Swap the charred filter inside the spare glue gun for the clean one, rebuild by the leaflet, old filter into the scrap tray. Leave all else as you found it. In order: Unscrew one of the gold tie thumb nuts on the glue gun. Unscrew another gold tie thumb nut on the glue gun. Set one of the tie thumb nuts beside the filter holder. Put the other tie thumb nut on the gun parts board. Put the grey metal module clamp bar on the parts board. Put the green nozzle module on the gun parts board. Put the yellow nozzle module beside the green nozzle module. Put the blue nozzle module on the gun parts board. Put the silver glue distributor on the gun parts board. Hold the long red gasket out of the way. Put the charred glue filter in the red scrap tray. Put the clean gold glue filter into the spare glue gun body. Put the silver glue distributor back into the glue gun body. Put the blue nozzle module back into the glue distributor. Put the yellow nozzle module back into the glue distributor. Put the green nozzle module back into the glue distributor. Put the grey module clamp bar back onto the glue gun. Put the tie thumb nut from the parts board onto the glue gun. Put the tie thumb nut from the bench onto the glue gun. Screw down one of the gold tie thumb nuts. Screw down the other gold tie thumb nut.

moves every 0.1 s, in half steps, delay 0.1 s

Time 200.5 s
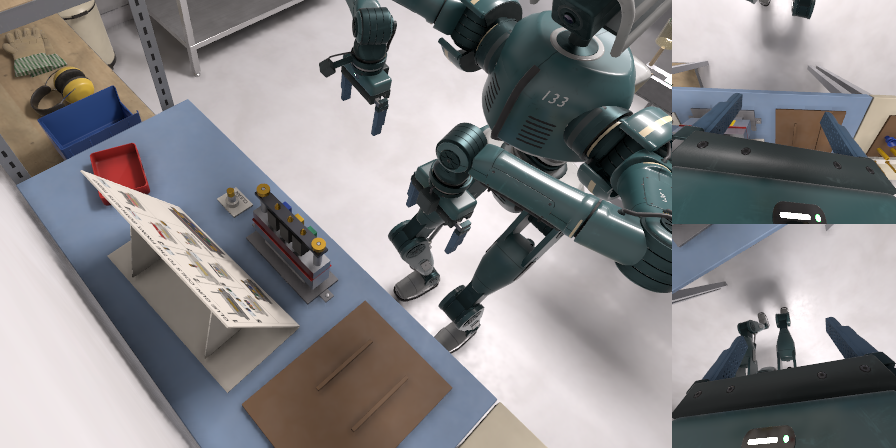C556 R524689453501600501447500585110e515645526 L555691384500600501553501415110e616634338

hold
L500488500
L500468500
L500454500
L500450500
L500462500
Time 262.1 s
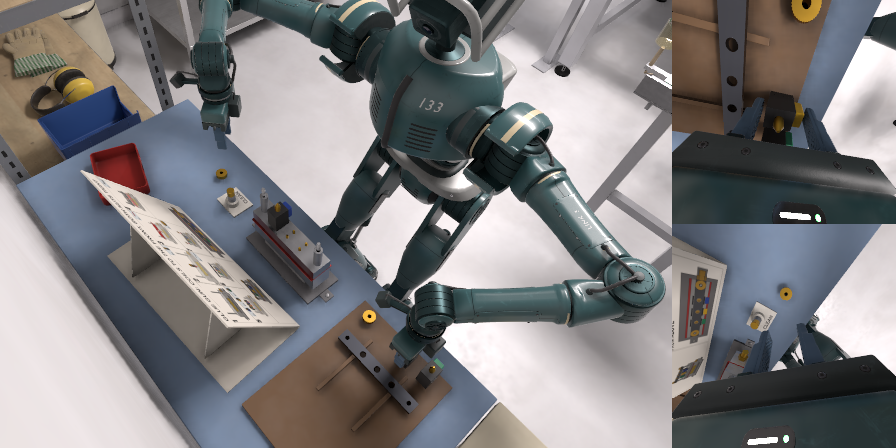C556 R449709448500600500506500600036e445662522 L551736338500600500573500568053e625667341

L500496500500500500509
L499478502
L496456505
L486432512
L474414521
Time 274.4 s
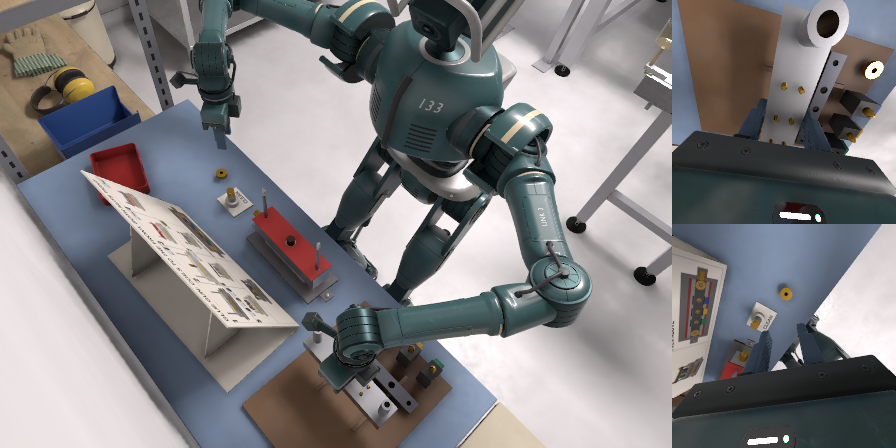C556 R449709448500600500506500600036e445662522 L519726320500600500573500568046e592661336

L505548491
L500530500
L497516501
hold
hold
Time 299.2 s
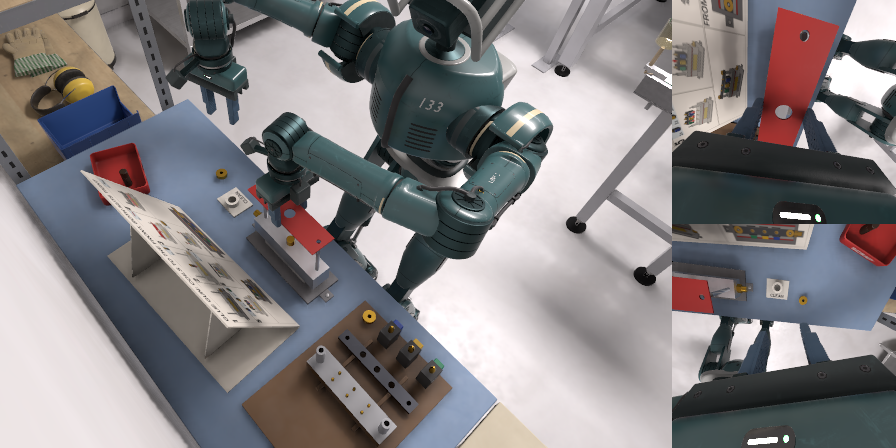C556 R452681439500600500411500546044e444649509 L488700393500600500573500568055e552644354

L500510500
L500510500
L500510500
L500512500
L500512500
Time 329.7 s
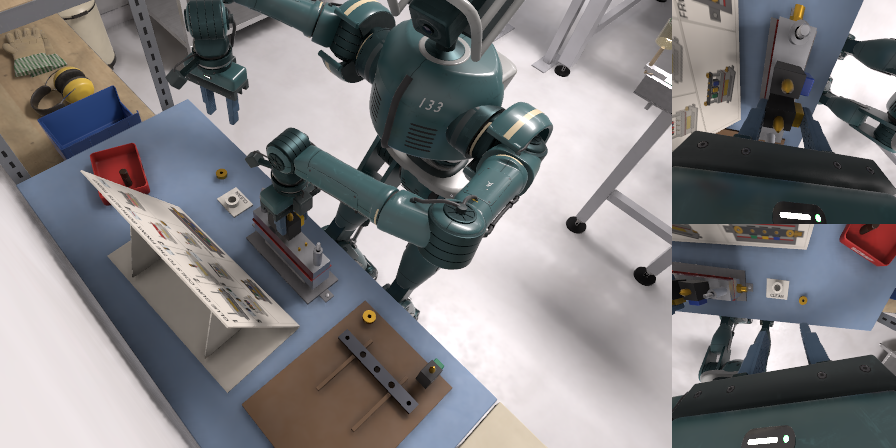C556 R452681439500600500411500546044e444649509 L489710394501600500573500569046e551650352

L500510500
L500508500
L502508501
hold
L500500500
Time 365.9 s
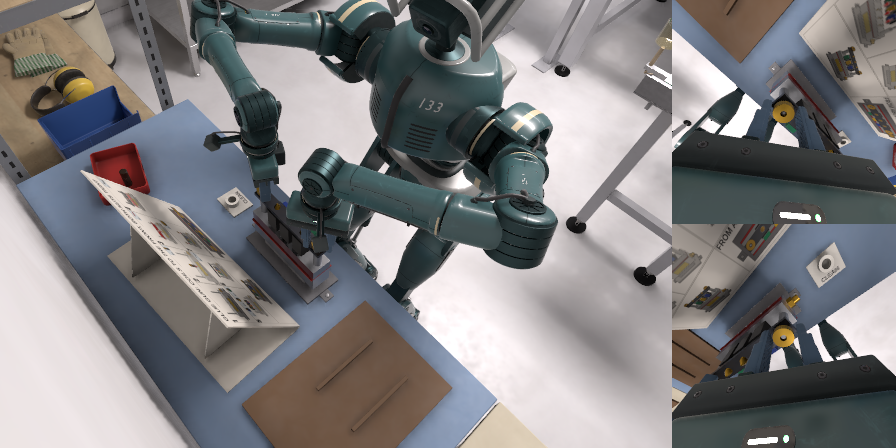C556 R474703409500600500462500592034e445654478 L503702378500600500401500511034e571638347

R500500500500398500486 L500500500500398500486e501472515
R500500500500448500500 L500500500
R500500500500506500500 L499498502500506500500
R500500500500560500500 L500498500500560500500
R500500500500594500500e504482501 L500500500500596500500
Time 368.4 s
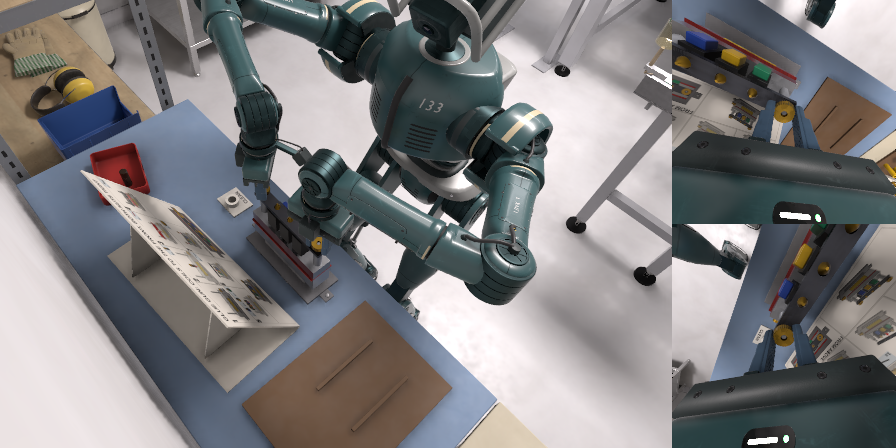C556 R474703409500600501482501402025e450638479 L503703377499600500578500437025e569655342

R500500500498564499500 L501500503501564498500e497500501
R500500500498522499500 L501500503501524498500
hold
hold
R500500500497488501510 L501500503501486498510
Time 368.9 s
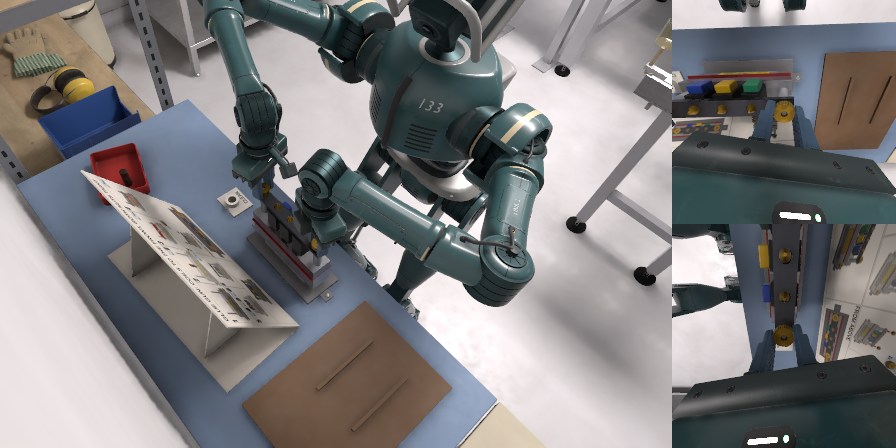C556 R474703409500600501446501416025e452635479 L503703377499600500547500412025e569656341

R500500500497470501509 L501500503501468498509
R500500500500436500500e496508501 L500500500500436500500
R500500500502406501500 L500500500500406500500
R500500500502392501500 L500500500500392500500
R500502500502390501500 L500500500500390500500
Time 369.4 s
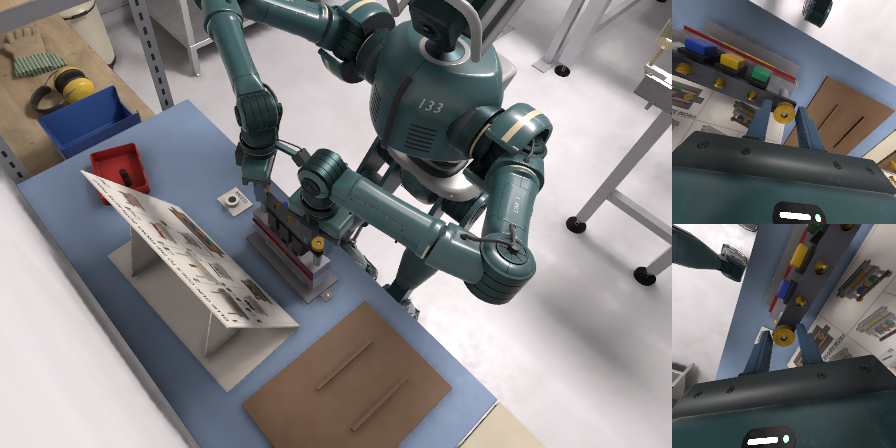C556 R474703409500600500498500400034e451637479 L503703378500600500587500450034e569655342

R500502500500390500500 L500500500500390500500e503482503
R500500500500390500500 L500500500499390502500
R500500500502390501500 L500498500497390501500
R500500500502390501500e494514498 L500500500500388500500
R500500500500390500500 L500500500500388500500
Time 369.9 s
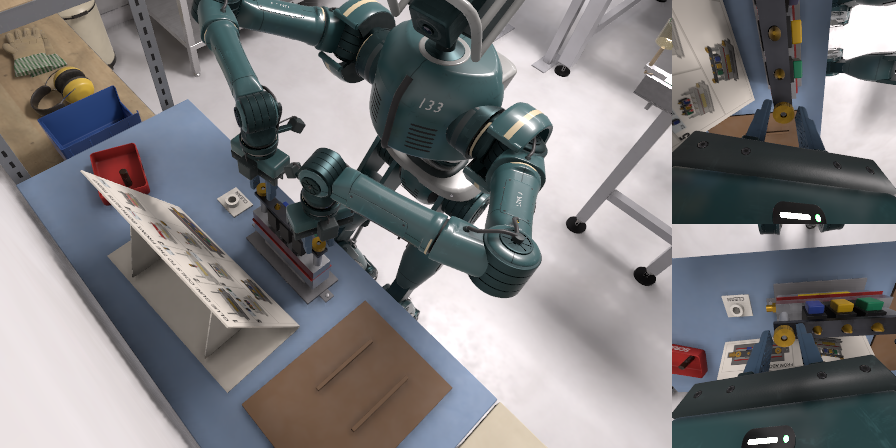C556 R474703409500600501590500457034e447644478 L503703378500600500581500559034e570650343

R500500500500388500500 L500500500500390500500e502478507
R500500500502388501500 L500500500499390502500
R500500500502390501500 L500500500499390502500
R500500500500390500500e496512499 L500500500500390500500
R500500500500390500500 L500500500500390500500
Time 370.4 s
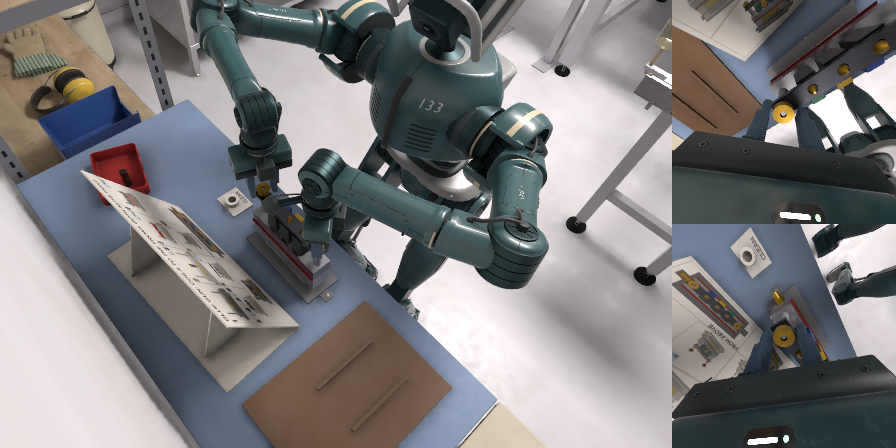C556 R474703409500600501588500548034e446649478 L503703378500600500500500600034e570646344

R500500500500390500500 L500500500498390499500
R502502501502390501500 L500500500498390499500e501476511
R500500500501388503500 L499500502499390502500
R500500500500388500500e499510497 L500498500499388502500
R500500500500390500500 L500498500500388500500
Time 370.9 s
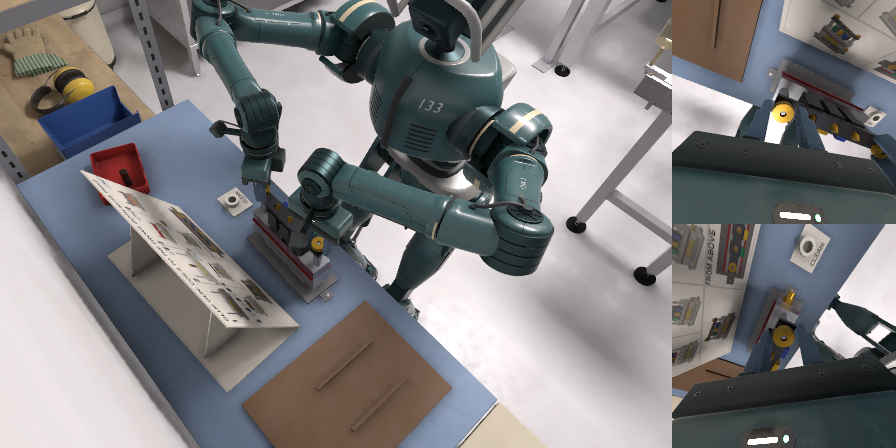C556 R474703409500600500502500600034e445653477 L503703378500600500414500550034e571641346

R500500500502390501500 L500500500500390500500
R500500500502390501500 L500500500500390500500e502474513
R501500498500398500486 L500500500500400500486
R500500500500448500500
R500500500500506500500 L500500500500506500500
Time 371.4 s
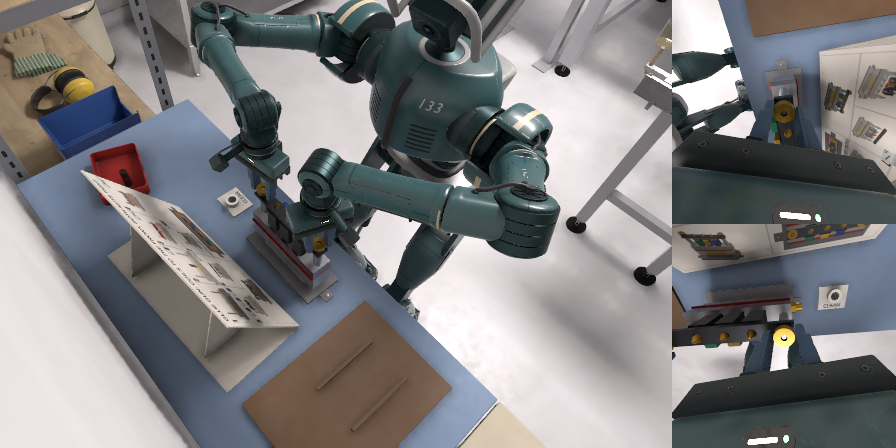C556 R474703409500600500419500559026e444657477 L503703378500600500410500457026e571634349

R500500500500560500500 L500500500500560500500
R500500500500594500500e504480501 L500500500500594500500
R500500500500608500500 L500500500500608500500
R500500500500610500500 L500500500500610500500
R500500500498610499500 L498500499501610498500
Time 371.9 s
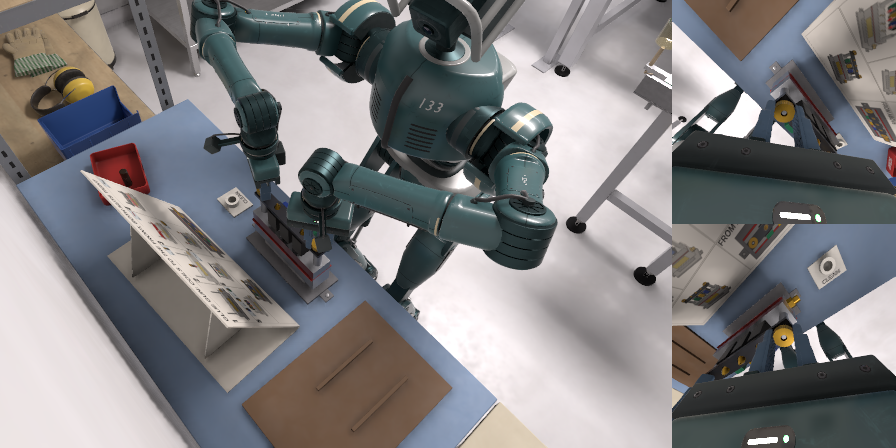C556 R474703409500600501487499599025e445653477 L503703378500600500407500536025e571640346

R500500500498612499500 L498500499501610498500e496518492
R500500500498612499500 L498500499500612500500
R500500500498610499500 L498500499500612500500
R500500500498610499500e504480506 L498500499500610500500
R500500500498612499500 L497500501501610498500
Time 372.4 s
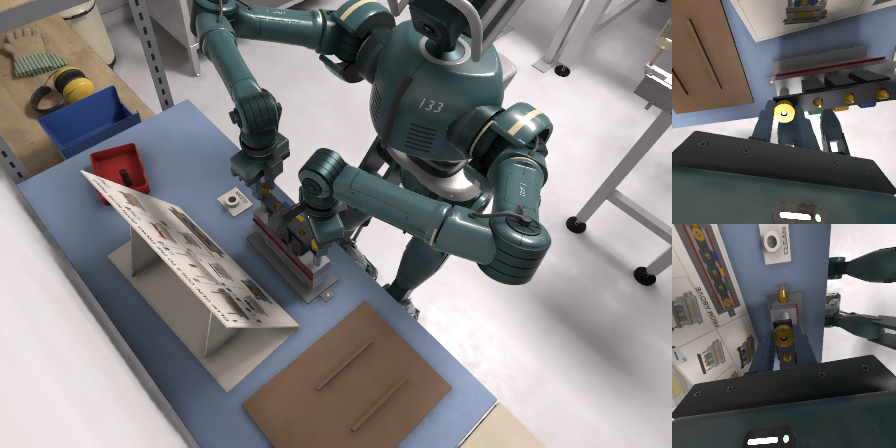C556 R474703409500600501579499561025e446649478 L503703377500600500485500599025e571645344

R500500500498612499500 L497502501501612498500
R500500500497610501500 L497502501502612501500e497514497
R500500500497610501500 L497502501502610501500
R500500500498610499500e507478504 L497502503503610499500
R499500502498610499500 L497502503503610499500
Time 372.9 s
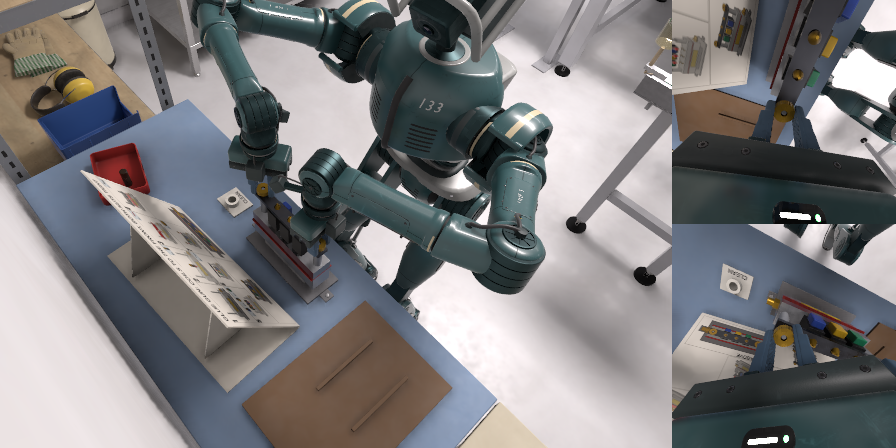C556 R474704409500600500596500471025e447646478 L503703377500600499571501571025e570649343

R500500500498612499500 L497502503503612499500
R500500500498612499500 L499502504503612499500
R500500500498610499500 L499502504503610499500e496510499
R500500500498610499500 L499502504501610498500
R500500500498610499500e511474504 L499502504501612498500
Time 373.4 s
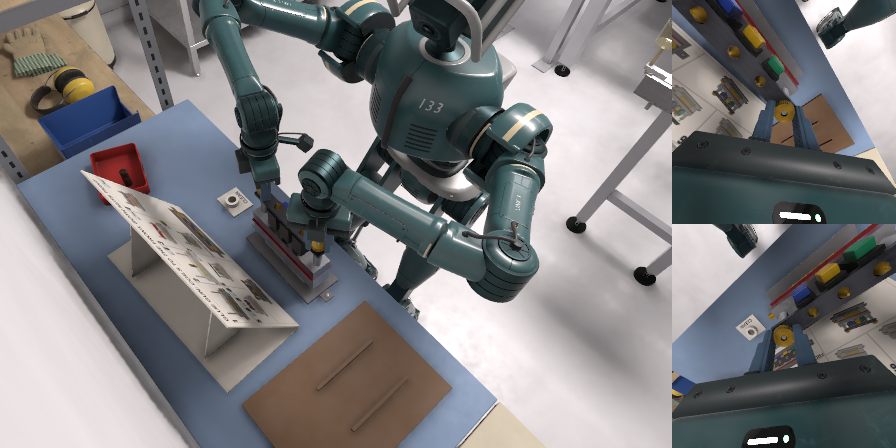C556 R474704409499600501523501403025e449641479 L503703377500600500597500474025e569653342

R500500500496610499500 L499502504501612498500
R500500500496604499500 L501502503501604498500
R500500500498566499500 L501502503501564498500
L501502503501522498500
L501502503501504498500
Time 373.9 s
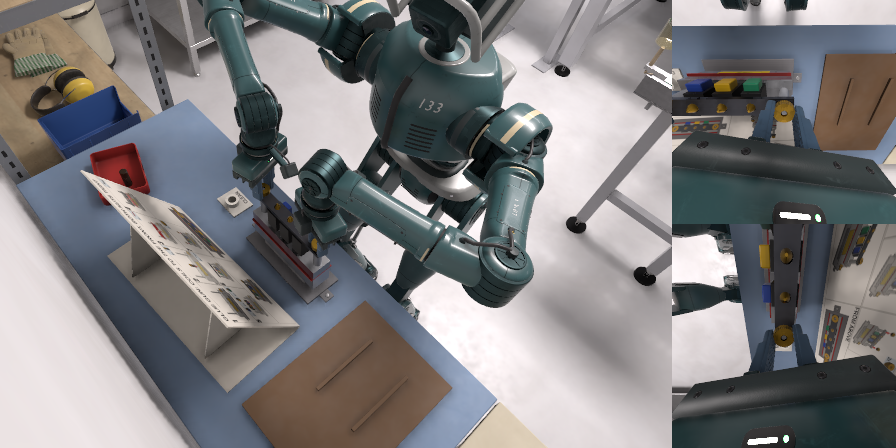C556 R474704409500600501445500416025e452635479 L503703377499600500548500412025e569657341

hold
R500500500500498500510 L501502503501498498510
R500500500500488500509 L501502503501488498509
R500500500500470500500 L500500500500470500500
R500500500500438500500 L498498499500436500500
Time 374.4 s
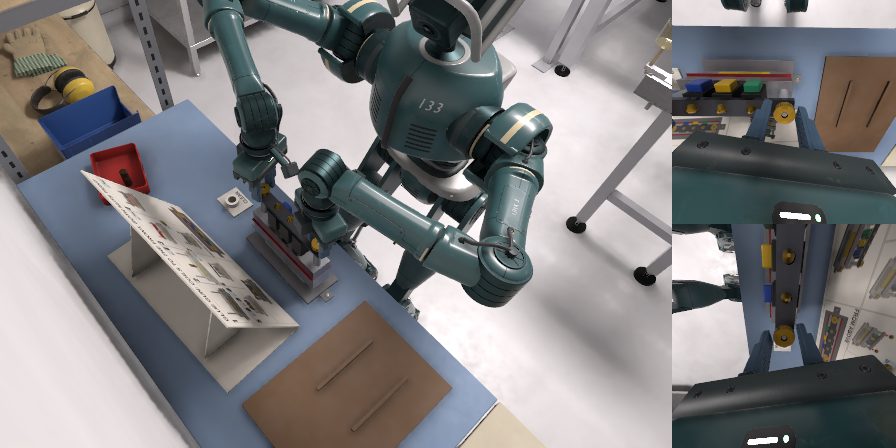C556 R474704409500600501455500411034e451636479 L503703378500600500556500417034e569657341

R500500500500406500500 L500500500500406500500e501484503
R500500500500392500500 L500500500500392500500
R500500500501390503500 L502500501500390500500
R500502500501390503500 L500500500499390502500
R500502500502390501500e494516500 L501500498499390502500e503482503
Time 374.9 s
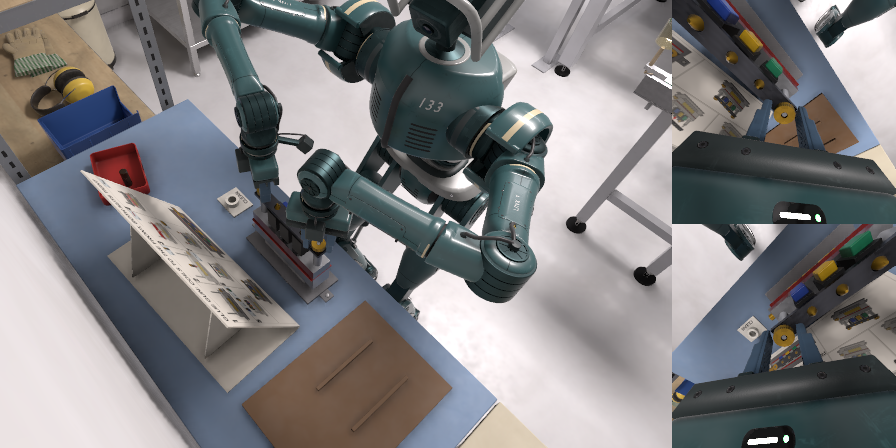C556 R474704409500600500548501412034e448642479 L503703378500600500600500500034e569653342

R500500500500390500500 L500500500500388500500
R500500500500388500500 L500500500500388500500
R500500500502388501500 L500500500500390500500
R500500500502390501500 L500500500500390500500e502478507
R500500500502390501500e496512499 L500500500499390502500
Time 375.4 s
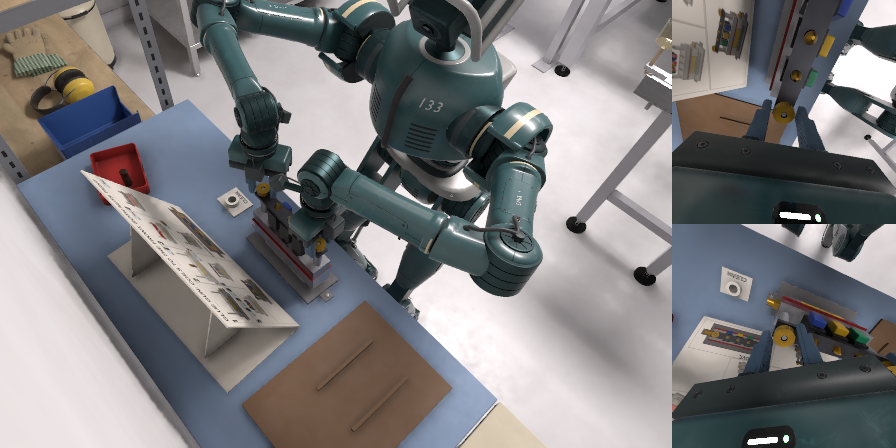C556 R474704409500600500599500488034e447646478 L503703377500600500559500581034e570650343

R499500502500390500500 L500498500497390501500
R500500500500390500500 L500500500500390500500
R500500500502390501500 L500500500500390500500
R501500498502390501500 L500500500500390500500
R501500498500388500500e499510497 L500500500500388500500e501476509
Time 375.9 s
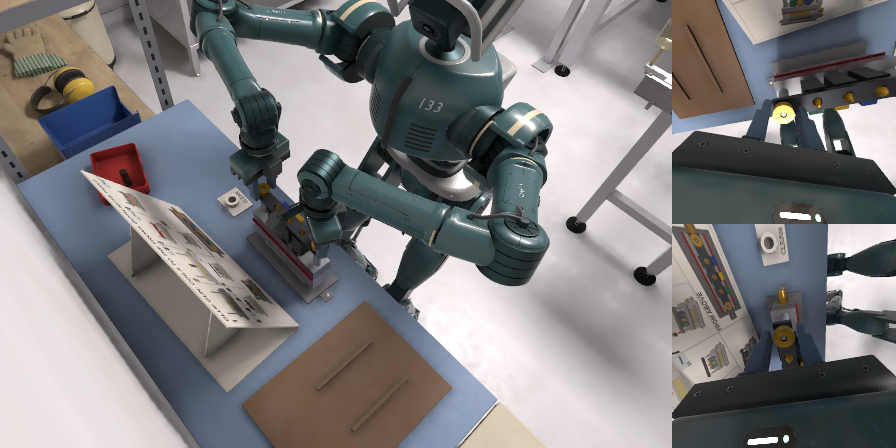C556 R474704409500600501561500579034e445651478 L503703377500600500460500591034e570645344

R500500500500388500500 L500500500500388500500
R499500502502390501500 L500498500497390501500
R500502500502390501500 L500500500498390499500
R500500500500390500500 L500500500500390500500
R500500500500390500500e498508499 L500500500499390502500e502474513
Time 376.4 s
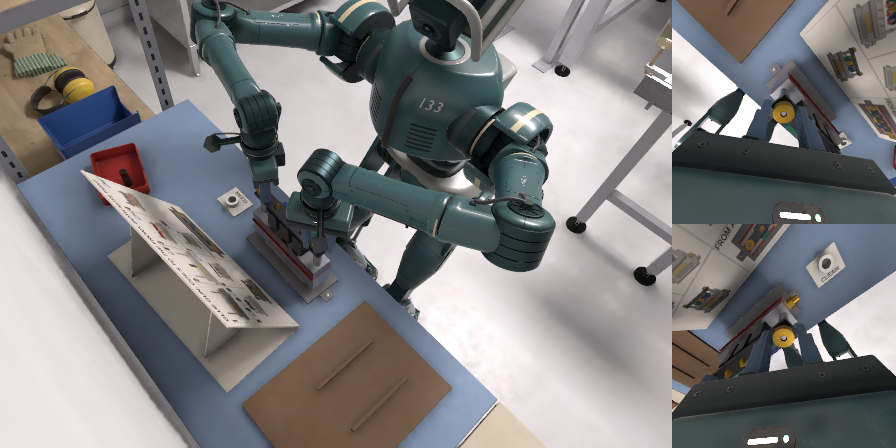C556 R474704409500600500452500588034e444656477 L503703377500600500400500500034e571638347

R502500501501398503486 L500500500500400500486
L499500502500448500500
R500502500500506500500 L500500500500506500500
R498500499498560499500 L500500500500558500500
R498500499498594499500 L500500500500594500500
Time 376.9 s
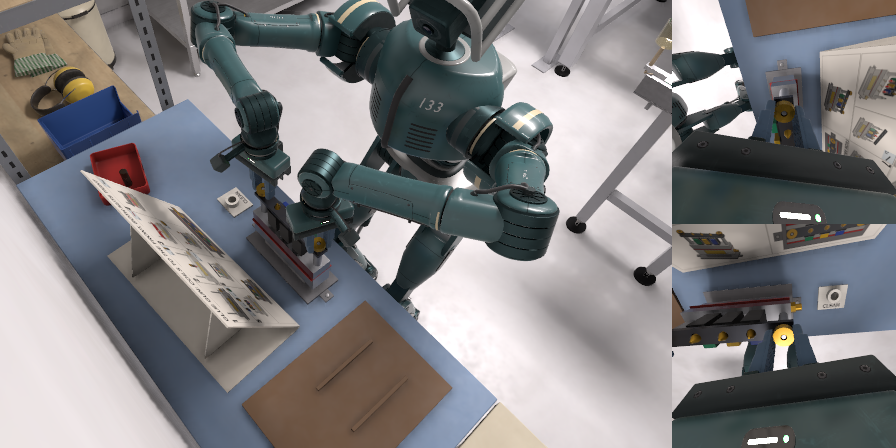C556 R474704409499600500432499573025e444656477 L503703378500600500403500476025e571636348

R498500499498608499500e503484503 L500500500500610500500
R498500499498612499500 L498500499501612498500
R498500499498614499500 L498500499501610498500e498518493
R498500499498612499500 L498500499500610500500
R498500499498610499500 L498500499500610500500
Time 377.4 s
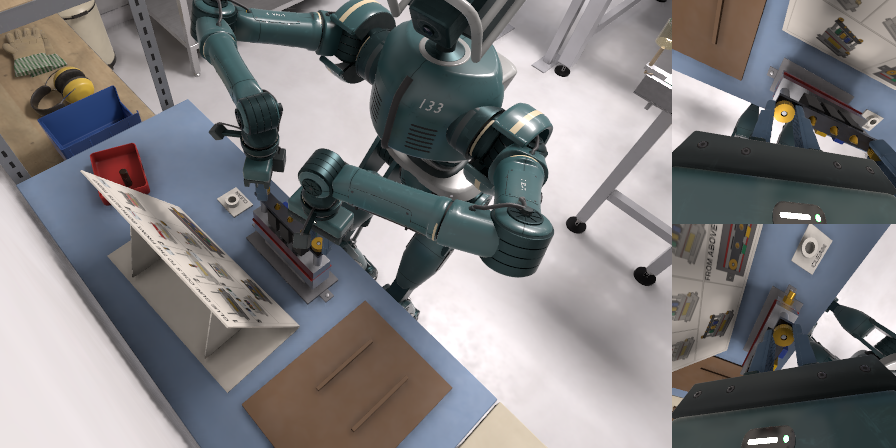C556 R474704409500600501519499598025e445653477 L503703378500600500423500563025e571641346

R497500501496612499500e502484507 L498500499501610498500
R497500501496612499500 L498500499501610498500
R499500502498610499500 L498500499500610500500
R499500502500610500500e505480504 L497500501502612501500
R499500502500610500500 L497500501503612499500
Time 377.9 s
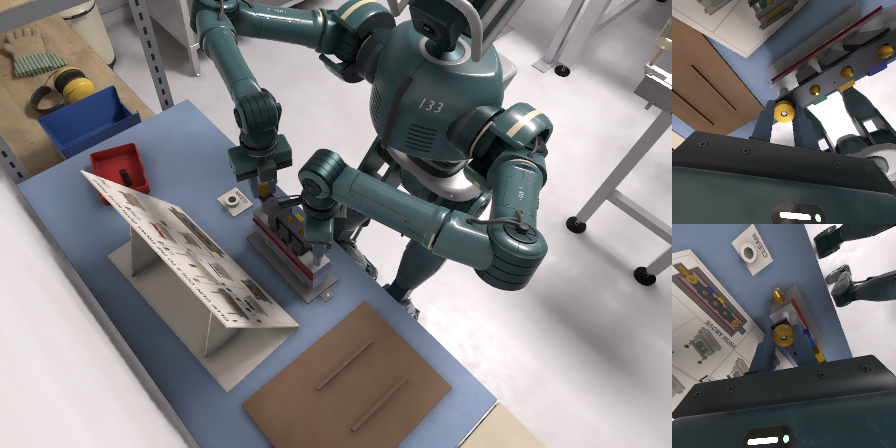C556 R474704409500600500594500533025e446650478 L503703377500600500516500599025e570647344

R499500502500612500500 L497500501503610499500e497512497
R499500502498612499500 L497500501502610501500
R499500502498610499500 L497500501502610501500
R501500503500610500500 L497500501503612499500
R501500503500610500500e510476503 L497500501501612498500
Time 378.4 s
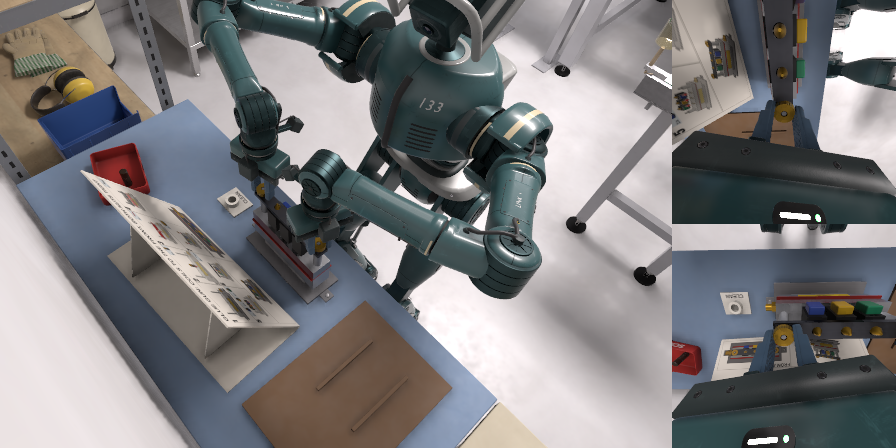C556 R474704409500600500569500427025e448644479 L503703377500600500597500525025e569652342

R501500503498610499500 L499500502501610498500
R501500503498612499500 L499500502503610499500e496510499
R502500501498612499500 L499500502503612499500
R502500501498610499500 L499500502501612498500
R502500501498602499500 L499500502501602498500
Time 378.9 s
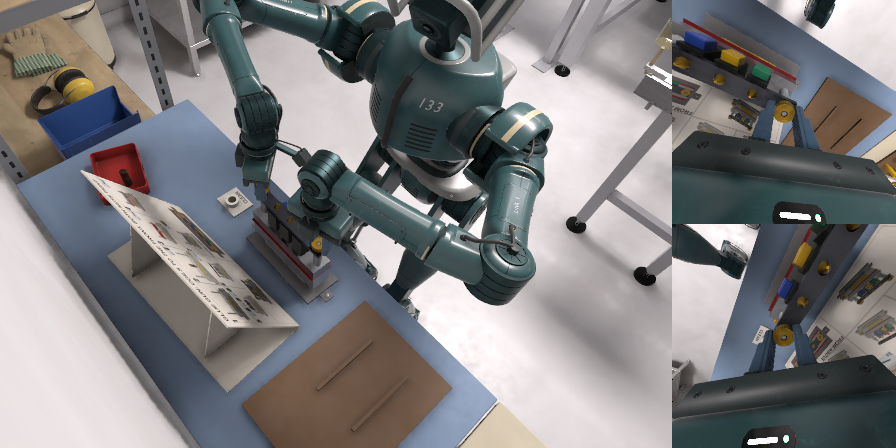C556 R474704409499600501471501404025e450638479 L503703377500600500570500429025e569656341

R500500500498564499500 L499500502501564498500
R500500500498522499500
R500500500498504499500 L499500502500504500500
hold
R500500500498498499510 L501500503500498500510
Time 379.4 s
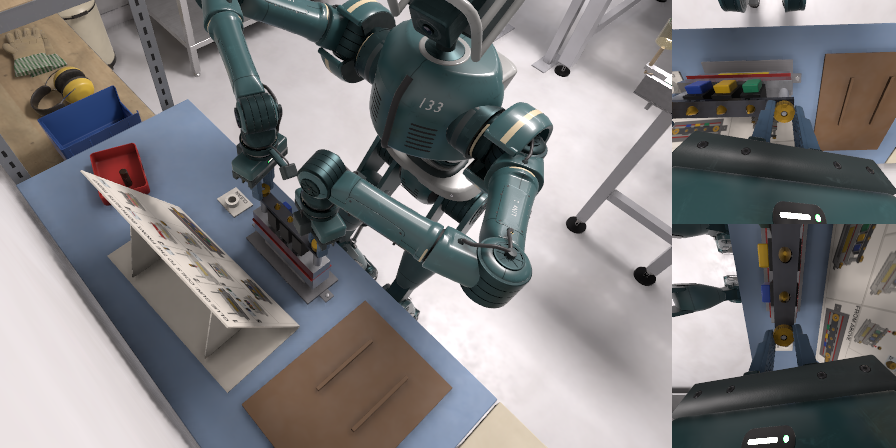C556 R474704409500600501445501416025e451636479 L503703377500600500547500412025e568657341

R501500498498488499509e501498503 L502500501500488500509
R500500500498470499500 L502500501500470500500
R500500500500436500500 L500500500500436500500e501486503
R500500500500406500500 L498500499500406500500
R502500501500392500500 L500500500499392502500
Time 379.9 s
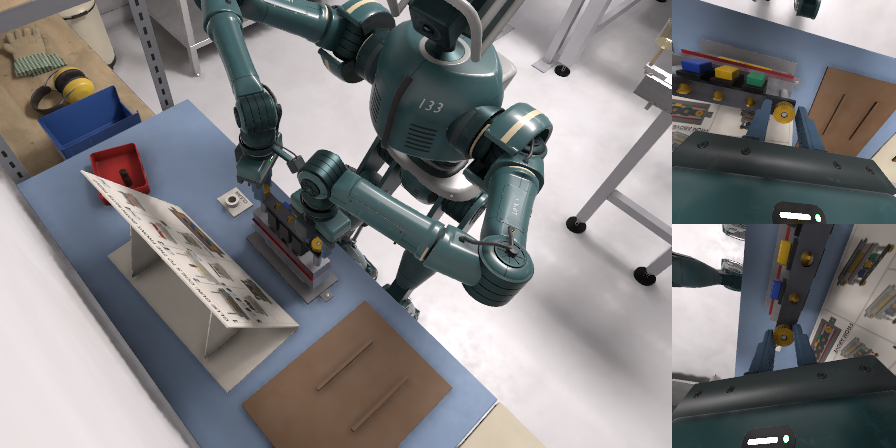C556 R474704409500600500488500401029e450639479 L503703377500600500581500442034e569655342

R502502501502390501500 L500500500499390502500
R500500500501390503500 L500500500500390500500e503482503
R500500500500390500500 L500500500500390500500
R500500500500390500500e494516500 L500500500500388500500
R500500500502390501500 L500500500500388500500
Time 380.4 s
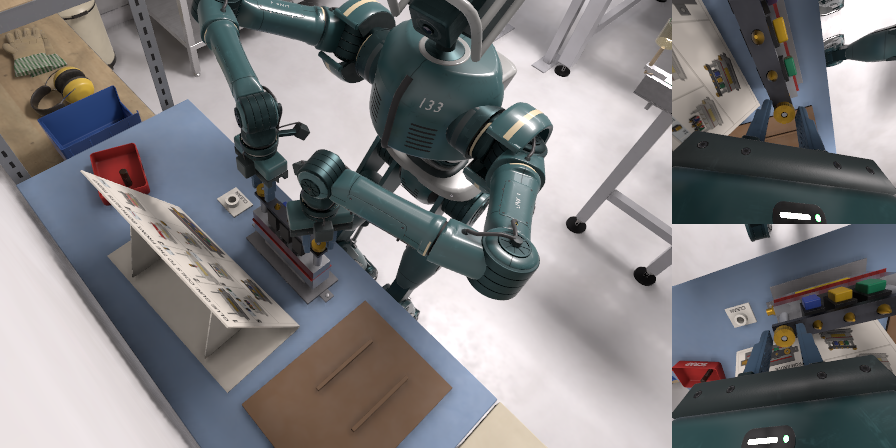C556 R474704409500600500579500439034e447644479 L503703377500600500591500541034e569651342

R500500500502388501500 L500500500499390502500
R500500500500388500500 L500500500497390501500e505482504
R500500500500390500500 L500500500500390500500
R500500500501390503500e497512497 L500500500500390500500
R501502498502390501500 L500500500500390500500
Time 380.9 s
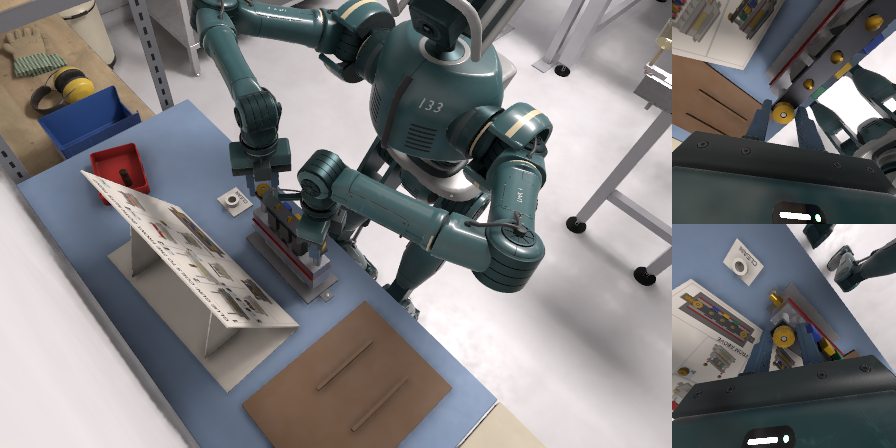C556 R474704409500600500592500539034e446649478 L503703377500600500510500599034e570647343

R500500500502390501500 L500500500500390500500e504478508
R500500500500390500500 L500500500497388501500
R500500500500388500500e499508497 L500498500497388501500
R500500500502388501500 L500498500500390500500
R500500500502390501500 L500500500500390500500
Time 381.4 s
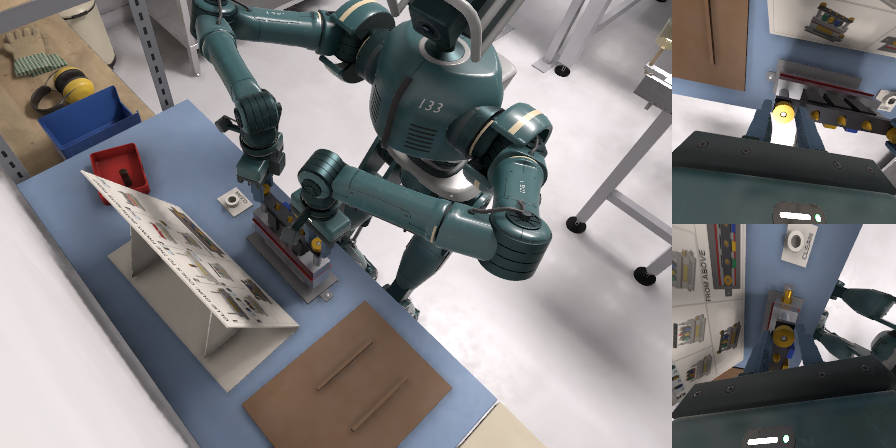C556 R474704409500600500523500597034e445652478 L503703377500600500425500567034e571643345

R500502500500390500500 L500502500500390500500
R500500500500390500500 L500500500499390502500e503474511
R502500501502390501500 L500500500500390500500
R500500500502398501482 L502498501500400500482
R500500500500448500500 L500500500
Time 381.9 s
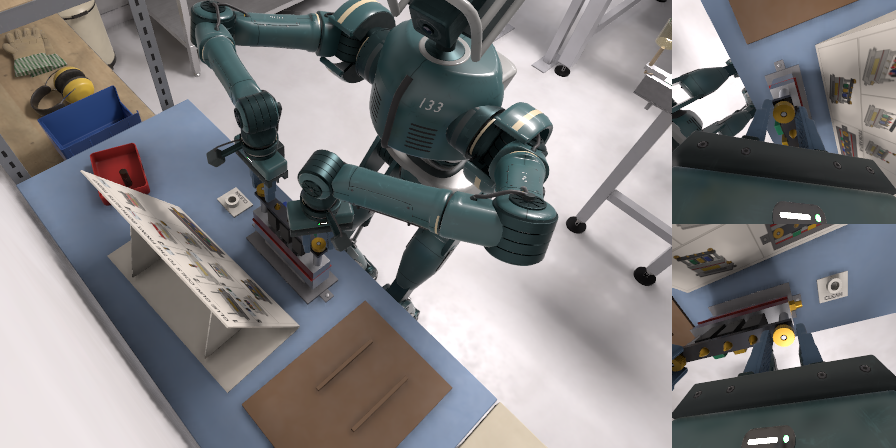C556 R474704409500600500428500569033e444656477 L503703377500600500405500470034e571637348

R500500500500506500500 L500500500500506500500
R500500500500556500500e501488503 L500500500500556500500
R500500500500590500500 L500500500500588500500
R500500500500602500500 L500500500500602500500
R500500500498604499500 L500500500501606498500
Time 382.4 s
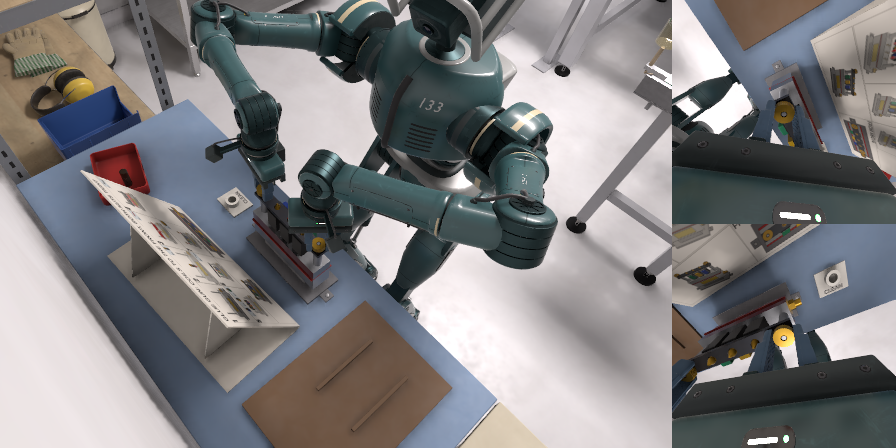C556 R474704409500600501464499593027e445655477 L503703377500600500401500513025e571639346

R500500500498604499500e503484505 L500500500501604498500
R500500500498604499500 L500500500501604498500
R500500500498606499500 L500500500501604498500e497514495
R500500500498606499500 L500500500501604498500
R500500500497604501500 L500500500500604500500
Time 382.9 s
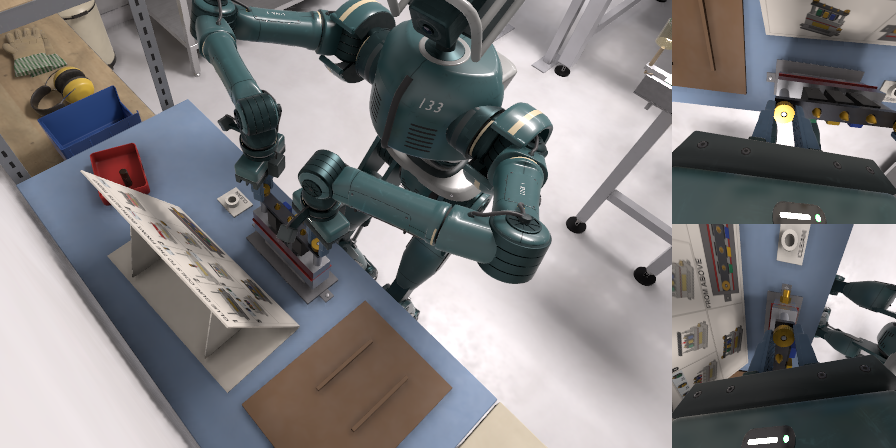C556 R474704409500600501558499581027e445652477 L503703377500600500456500590025e571644344

R499500502497604501500e504482506 L500500500500604500500
R499500502497604501500 L500502500501604498500
R499500502497604501500 L500502500501604498500e497512497
R499500502498604499500 L500502500501606498500
R499500502498604499500 L500502500501606498500
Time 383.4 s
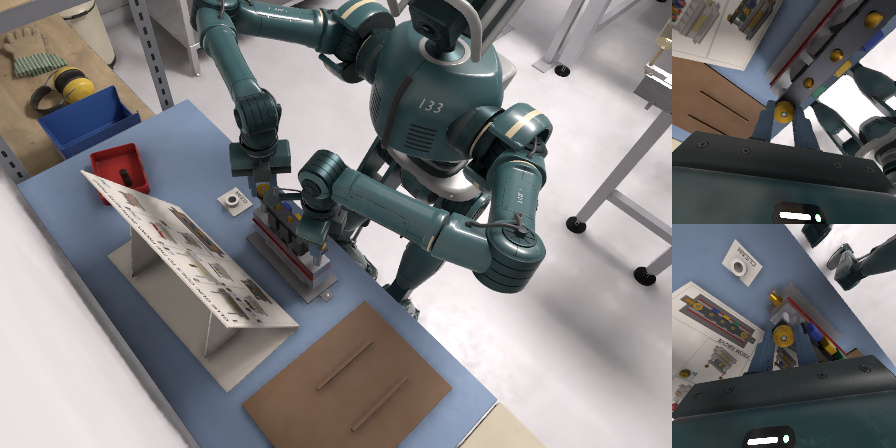C556 R474704409500600500600500497027e446648478 L503703377500600500551500586025e570649343

R499500502500604500500 L500502500501604498500
R499500502500604500500e508478501 L500502500501604498500
R499500502500604500500 L500502500501604498500
R499500502500602500500 L500502500501600498500
R499500502498586499500 L500502500501586498500e498506499
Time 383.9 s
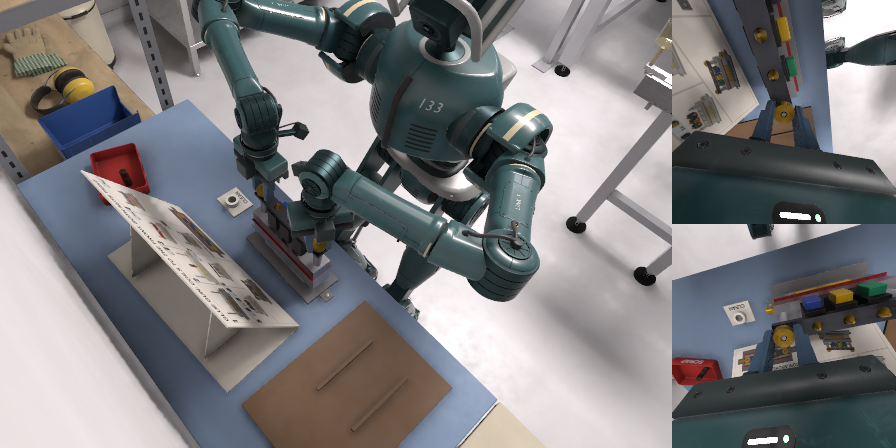C556 R474704409500600500561501421027e448644479 L503703377500600500599500516025e569653342

R500500500498564499500 L500502500501566498500
R500500500500536500500 L500502500501538498500
hold
R500500500500502500500
hold
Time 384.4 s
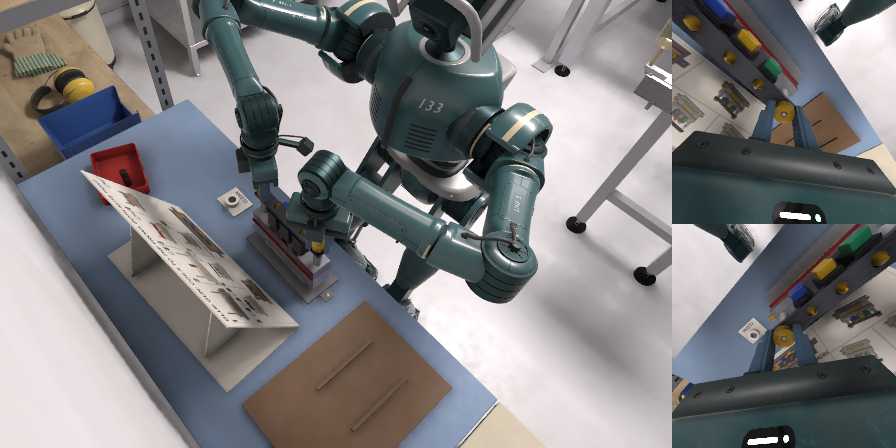C556 R474704409500600500525500403026e449641479 L503703377500600500597500477025e569654342

hold
R500500500500524500500
R500500500500550500500
R500500500498560499500e508482502
R500500500498560499500
R498500499500538500500
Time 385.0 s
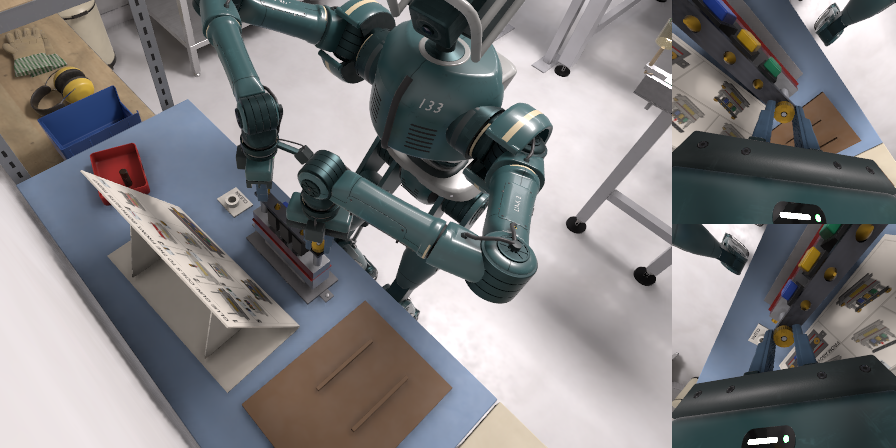C556 R474704409499600500496500400025e450639479 L503703377500600500597500477025e569654342

hold
hold
hold
hold
R498500499500504500510 L500502500500502500510
R498500499500504500509 L500502500500502500509
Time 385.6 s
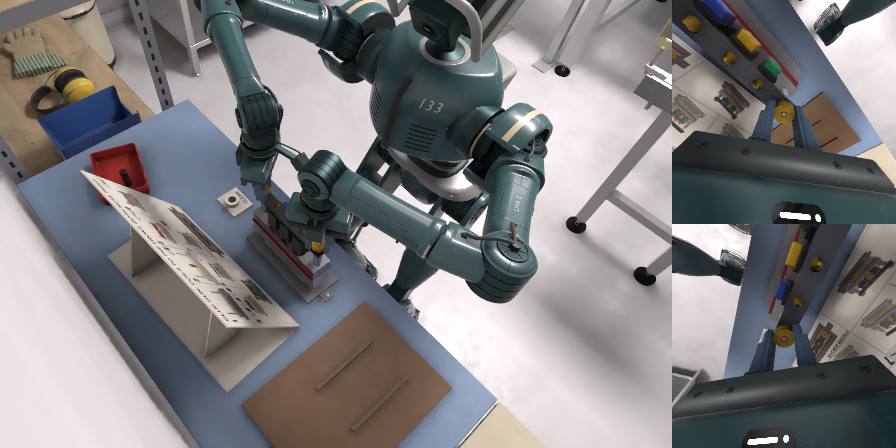C556 R474704409499600501480500402025e450638479 L503703377500600500597500477025e569654342

hold
L500498500
R502492501500500500510 L500494500500500500510
R501478503 L500488500
R503462509 L506474502
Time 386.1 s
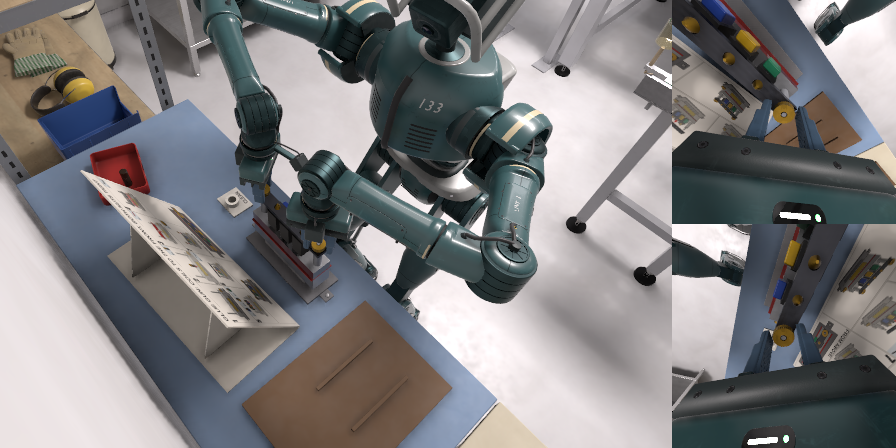C556 R474703409500600501479501402043e450637479 L503703377500600500597500476044e569654342

R507446525 L517454505
R513440544 L537442508
R518446562 L559440513
R520454574499500497500 L575446516
R521458578 L582454518
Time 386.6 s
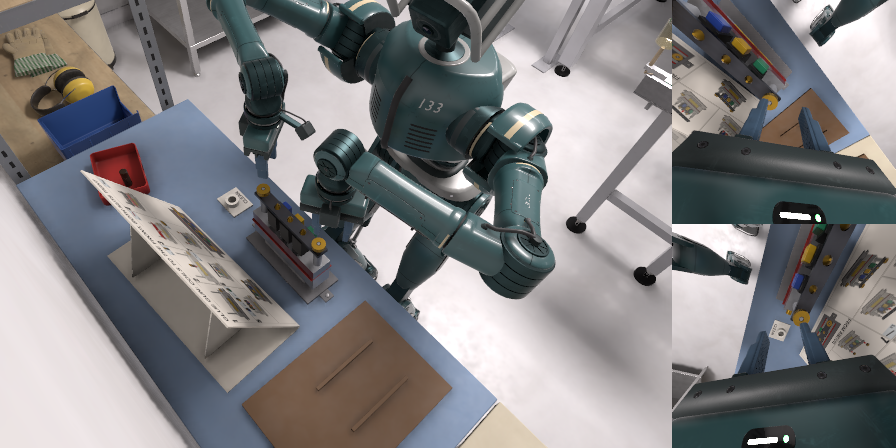C556 R477689420499600500479500402044e451632492 L513689379500600500597500476044e578648341

R522464576 L582462518
R520472569 L577470516e558484497
R515480557 L563478514
R510486541 L545484510
R505492523 L527492507
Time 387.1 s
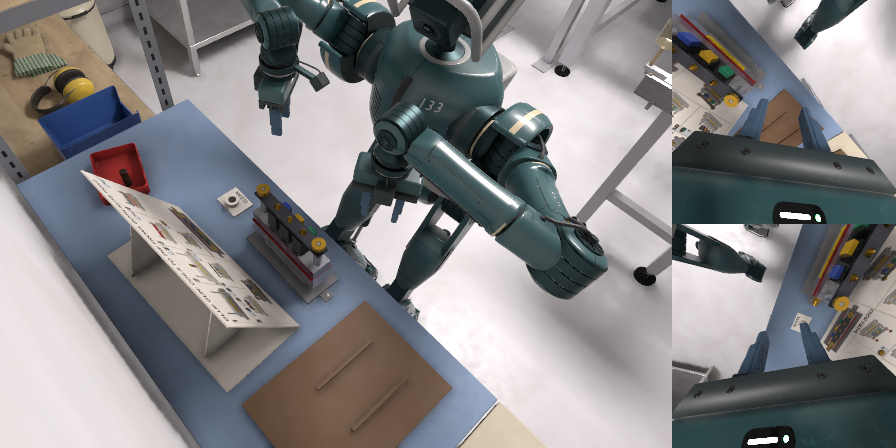C556 R482681438500600499478499402044e452632507 L533681383500600500597500476044e592645340

R501498509
hold
hold
hold
hold
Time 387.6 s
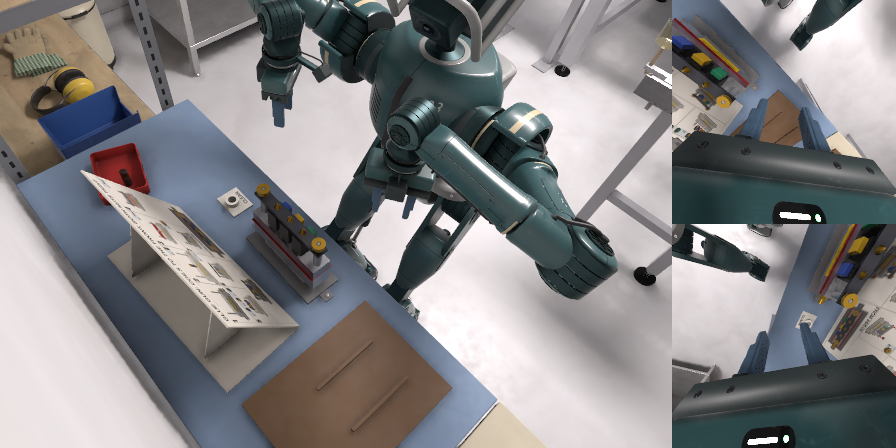C556 R483680440500600500478500402044e452632508 L535680384500600500597500476044e593645340

hold
hold
hold
hold
hold
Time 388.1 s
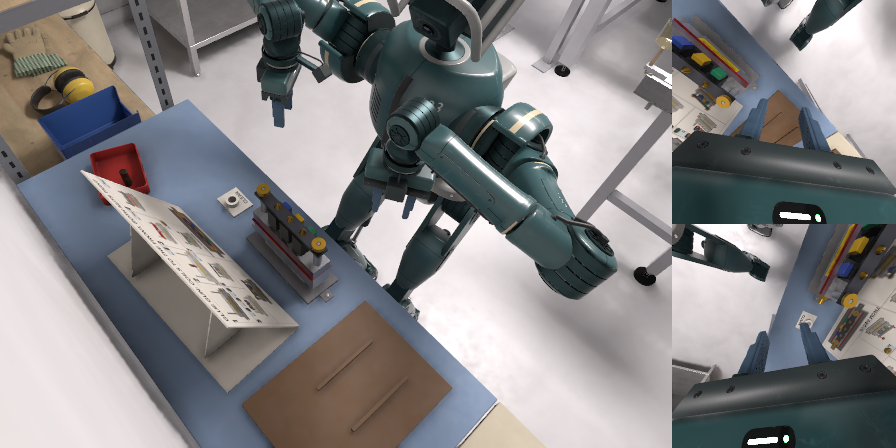C556 R483680440500600500478500402044e452632508 L535680384500600500597500476044e593645340

hold
hold
hold
hold
hold
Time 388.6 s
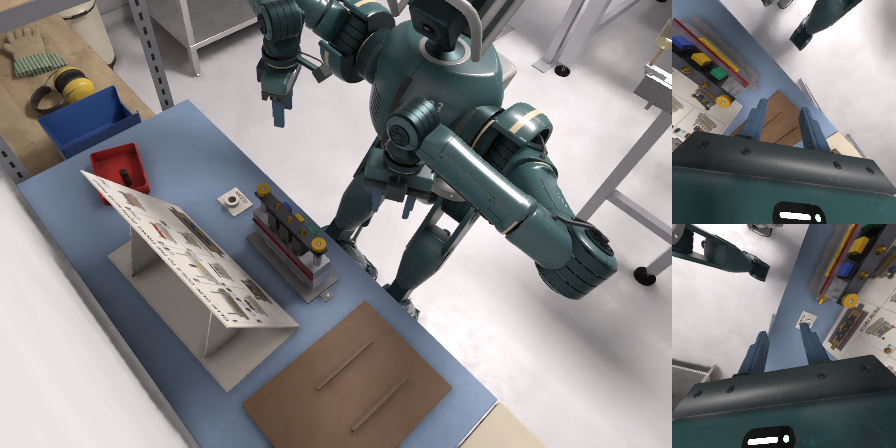C556 R483680440500600500478500402044e452632508 L535680384500600500597500476044e593645340

done
